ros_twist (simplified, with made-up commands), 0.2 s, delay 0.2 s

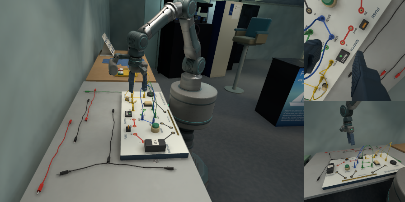R 324 483 246, 7 -1 -100, 82 57 5, 55. Base. Camera 56 1347 629, 17 -88 -44, -97 -22 7

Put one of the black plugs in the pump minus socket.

twist: {linear: {x: 0.079, y: -0.077, z: -0.046}, angular: {x: -0.46, y: 0.02, z: 1.05}}
gripper: {position: 0.027}
cmd_vel: {linear: {x: 0.000, y: 0.000}, angular: {z: 0.00}}
